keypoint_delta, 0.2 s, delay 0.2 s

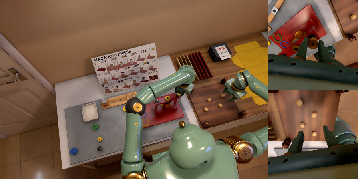R 501 1058 454, 0 100 0, 47 0 -88, 50. L 205 1001 456, 0 100 0, 85 0 -53, 26. Base. Camera 1240, -5 90 43, 100 5 0

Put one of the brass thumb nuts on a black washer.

R500500500 L499509501490500504510501492 B500500500
